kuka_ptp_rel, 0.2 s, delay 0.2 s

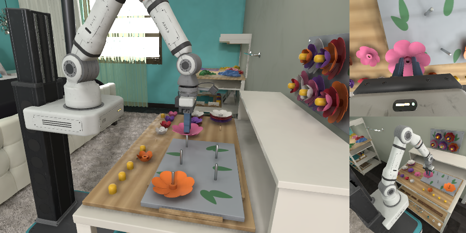R joints 13 28 116 1 32 -12, 574 -102 865, 0 0 -100, -4 -100 0, 21. Torso joints 488. Base. Camera 647 -823 1148, -16 94 -32, 99 17 1

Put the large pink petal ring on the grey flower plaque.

PTP_REL {A1 -0.05, A2 0.96, A3 0.00, A4 0.02, A5 -0.95, A6 0.02}
GRIP(11.8)
